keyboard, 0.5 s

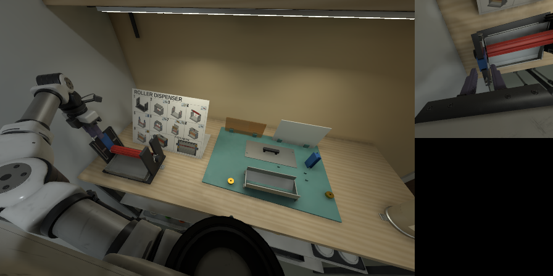R -479 423 425, 0 100 0, 97 0 -24, 30. Base. Head 14 46. Camera 604, 0 72 69, 100 0 0

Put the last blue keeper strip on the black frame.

> d60 r47 s2 q1
